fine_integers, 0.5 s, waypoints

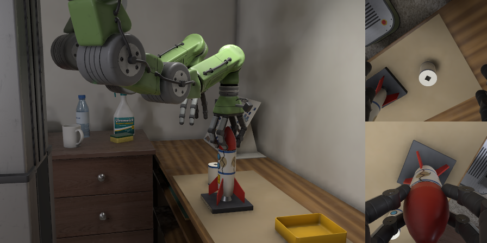R 450 157 986, 0 -1 -100, -87 -49 1, 35, tips 19 -25 146, 18 26 146, -18 26 146, -18 -26 146. L 390 381 1030, 0 -1 -100, 52 85 -1, 126, tips 18 74 147, 18 -74 147, -18 -74 147, -18 74 147. Base. Camera 130 -917 1248, 16 97 -17, 99 -16 0
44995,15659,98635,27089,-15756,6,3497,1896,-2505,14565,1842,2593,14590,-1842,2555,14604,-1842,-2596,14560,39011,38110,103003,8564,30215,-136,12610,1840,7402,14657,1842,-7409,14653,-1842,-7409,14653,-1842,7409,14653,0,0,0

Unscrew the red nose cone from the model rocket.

44988,15693,98756,31329,1507,-6,2049,1829,-1026,14108,1842,382,13847,-1842,344,13864,-1842,-439,13825,38993,38098,103013,8563,30213,-136,12610,1840,7401,14657,1842,-7409,14653,-1842,-7409,14653,-1842,7409,14653,11,1,1
